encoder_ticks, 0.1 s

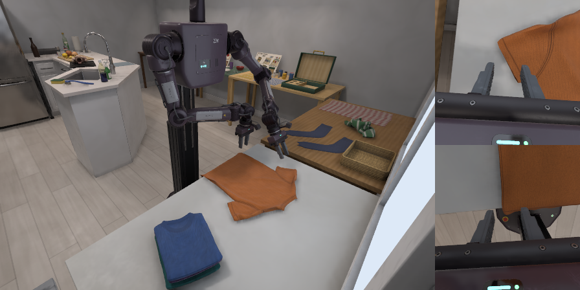R joints 4 -6 -61 85 -4 -92 65, 271 142 73, 0 0 -100, 0 -100 0, 40. L joints 16 50 -57 101 -11 -49 78, 491 213 78, 57 0 -82, 1 -100 0, 40. Torso joints 865. Base. Camera 902 -715 691, -60 61 -51, 70 71 2
2089,1980,1356,3015,1997,1003,2789,40,2233,2622,1402,3203,1920,1495,2941,40,865,0,0,2048

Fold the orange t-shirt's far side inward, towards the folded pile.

2087,1983,1352,3006,1999,1016,2791,40,2246,2595,1398,3163,1922,1507,2927,44,865,0,0,2048
